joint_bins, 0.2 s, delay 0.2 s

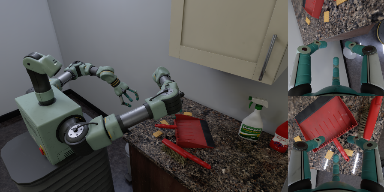R joints 106 30 -105 85 -135 123 32, 578 -257 148, 8 -37 -92, -92 33 -22, 66, tips 0 -41 147, 35 20 146, -36 21 146. L joints 89 34 -82 120 -132 80 -104, 504 19 143, 38 -45 -81, -92 -25 -30, 54, tips 0 35 147, 31 -18 146, -31 -18 146. Torso joints 389. Camera -151 -753 810, 60 60 -53, 70 -71 -2

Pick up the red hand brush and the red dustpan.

126 143 136 144 132 112 113 119 128 128 128 128 128 128 128 128 128 128 128 128 128 128 128 128 99 128 128 128 128 128 128 128 128 128 128
